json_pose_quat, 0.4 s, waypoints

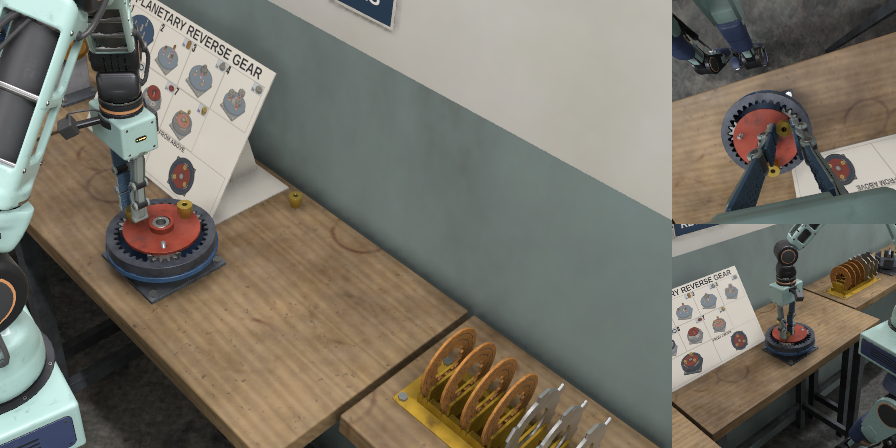R 327 277 110, 0 0 -100, -14 99 0, 25. Base. Camera -28 -714 934, 48 61 -64, 82 -57 7
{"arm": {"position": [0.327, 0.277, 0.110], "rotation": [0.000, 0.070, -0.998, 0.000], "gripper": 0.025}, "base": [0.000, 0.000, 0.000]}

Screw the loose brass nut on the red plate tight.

{"arm": {"position": [0.327, 0.277, 0.109], "rotation": [0.000, -0.404, -0.915, 0.003], "gripper": 0.014}}
